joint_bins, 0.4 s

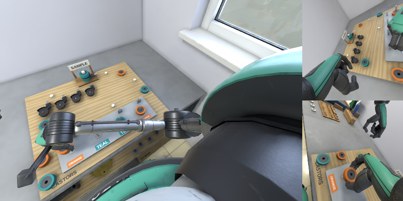R joints 31 7 -61 110 12 -81 27, 362 135 92, 0 1 -100, 75 66 1, 43, tips 15 16 124, 23 73 126, 6 73 125, -10 43 56, -22 41 51. L joints 51 65 -48 94 93 -61 -33, 519 288 155, -1 -1 -100, -64 77 0, 12, tips 17 -28 107, 17 -66 108, 7 -44 74, -10 -40 66, -22 -39 59. Torso joints 289. Base. Camera 95 -44 554, 45 -37 -81, -58 -82 5

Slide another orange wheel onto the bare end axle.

121 131 124 116 122 147 128 74 128 128 128 128 128 128 128 128 128 128 128 128 128 128 128 128 128 128 128 128 128 128 31 128 128 128 128 128 128 128 128 128 128 128 128 128 128 128 128 128 128 128
